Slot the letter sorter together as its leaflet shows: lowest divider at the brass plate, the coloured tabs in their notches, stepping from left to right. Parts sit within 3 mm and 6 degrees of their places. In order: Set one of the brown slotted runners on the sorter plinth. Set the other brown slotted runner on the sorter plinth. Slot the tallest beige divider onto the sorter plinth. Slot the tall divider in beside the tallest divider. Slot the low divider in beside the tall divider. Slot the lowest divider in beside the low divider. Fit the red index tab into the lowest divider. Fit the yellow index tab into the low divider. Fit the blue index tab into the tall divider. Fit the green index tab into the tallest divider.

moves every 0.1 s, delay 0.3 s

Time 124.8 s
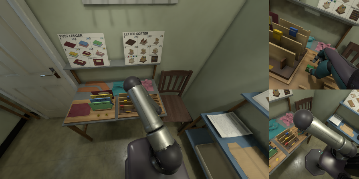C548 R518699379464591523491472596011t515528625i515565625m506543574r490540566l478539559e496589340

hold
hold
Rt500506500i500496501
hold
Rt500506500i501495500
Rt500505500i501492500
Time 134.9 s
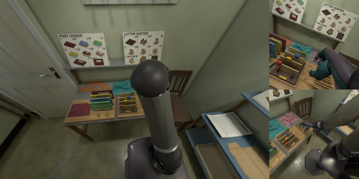C548 R515651363464590526491470595018t515524624i515570625m507544574r490540566l478539559e508538297

done
